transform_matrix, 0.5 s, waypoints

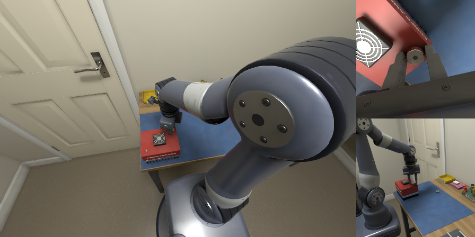R 347 114 107, 0 -1 -100, 91 -42 0, 31. Base. Camera 14 141 624, 60 -10 -80, -17 -99 0
matrix: 0.417 0.909 -0.003 0.347 0.909 -0.417 -0.008 0.114 -0.008 0.001 -1.000 0.107; gripper: 0.031
base: 0.000 0.000 0.000

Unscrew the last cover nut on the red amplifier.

matrix: 0.823 0.568 0.002 0.347 0.568 -0.823 -0.002 0.115 0.000 0.003 -1.000 0.107; gripper: 0.019
